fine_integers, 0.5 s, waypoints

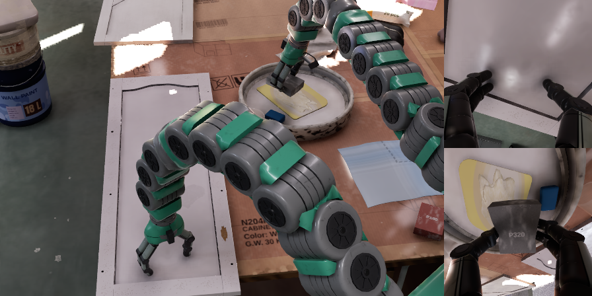R 864 -401 119, 23 4 -97, -15 99 1, 53, tips 0 -36 146, 12 34 147, -12 33 147. L 615 244 26, 0 0 -100, -23 -97 -1, 84, tips 0 51 146, 12 -50 146, -12 -50 146. Camera -192 755 1196, 58 -49 -66, -65 -76 -1
86372,-40097,11932,-2240,29031,365,5281,0,-3624,14593,1151,3393,14711,-1152,3341,14706,61463,24423,2579,-31157,3622,-38,8382,0,5075,14563,1151,-5034,14630,-1151,-4999,14624

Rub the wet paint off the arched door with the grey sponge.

87604,-45375,6466,-962,28946,156,3676,0,-3173,14510,1151,3169,14689,-1152,3021,14644,61447,24388,2198,-31239,3625,4,8472,0,5091,14581,1152,-4830,14730,-1151,-5007,14748
